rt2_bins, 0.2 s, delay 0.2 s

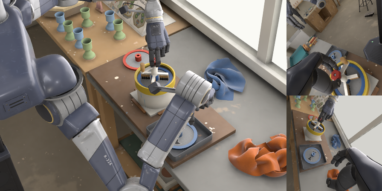R 423 -291 300, 0 0 -100, 71 70 0, 39, tips 15 20 124, 24 74 125, 7 74 125, -10 40 66, -21 39 60. L 525 69 205, -1 0 -100, 43 90 0, 22, tips 16 -29 124, 24 -66 125, 5 -66 125, -10 -43 56, -22 -42 51. Base. Camera -133 -1003 1253, 35 63 -70, 84 -54 -6

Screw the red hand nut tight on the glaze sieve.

0 128 128 128 128 128 128 150 128 128 128 128 128 128 128 128 128 128 128 128 128 128 128 128 128 128 128 127 124 189 128 136 130 129 122 129 128 122 129 128 128 128 128 128 128 128 128 128
